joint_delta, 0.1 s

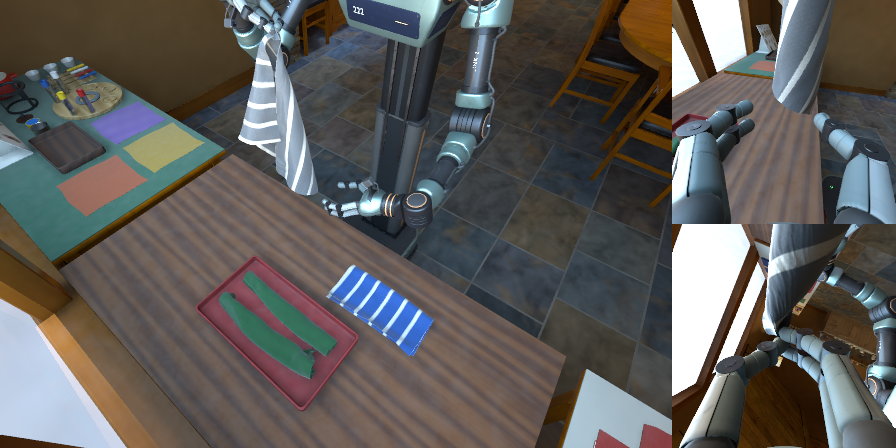R joints 34 11 123 81 -98 -140, 472 -56 1431, 20 92 -35, -90 3 -44, 0, tips 0 -4 143, 12 3 145, -12 5 146. L joints 5 14 78 91 -82 -5, 480 119 1048, 17 -95 -25, -98 -17 0, 67, tips 0 43 146, 12 -42 147, -12 -41 147. Torso joints 931. Base. Camera 981 510 1724, -49 -38 -78, -61 79 0

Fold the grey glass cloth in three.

R500500499500500499500t500515492i500489494m500486493 L532485466479468489510t500505500i500495500m500495500 B500500500
